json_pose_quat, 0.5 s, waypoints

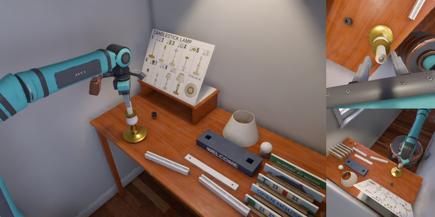R 701 -1 217, 0 0 -100, -72 -69 0, 46. Base. Camera 177 -690 816, 58 53 -61, 62 -78 -8
{"arm": {"position": [0.701, -0.001, 0.217], "rotation": [0.001, 0.919, -0.394, -0.001], "gripper": 0.046}, "base": [0.000, 0.000, 0.000]}

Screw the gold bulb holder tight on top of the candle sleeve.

{"arm": {"position": [0.786, 0.002, 0.225], "rotation": [0.000, 0.908, -0.420, -0.001], "gripper": 0.049}}
